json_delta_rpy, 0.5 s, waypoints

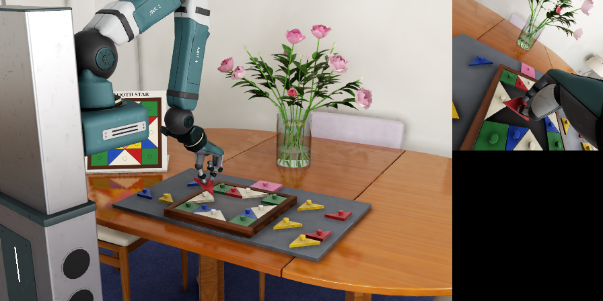R 436 22 807, 6 13 -99, 98 -17 4, 4, tips 15 32 124, 16 56 125, 7 44 66. Base. Camera -628 -1034 1338, 70 65 -29, 68 -73 -1

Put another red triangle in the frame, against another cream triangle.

{"arm": {"position": {"x": -20.3, "y": -104.3, "z": -26.9}, "rotation": {"roll": 9.3, "pitch": 0.8, "yaw": -28.9}, "grip": 0.00, "thumb": {"thumb_x": 0.9, "thumb_y": 6.4, "thumb_z": -1.8}, "index": {"index_x": 1.0, "index_y": -6.8, "index_z": -2.2}, "middle": {"middle_x": -0.1, "middle_y": -0.1, "middle_z": -0.1}}, "base": {"forward": 0.3, "left": 0.0, "turn_left": 0.0}}
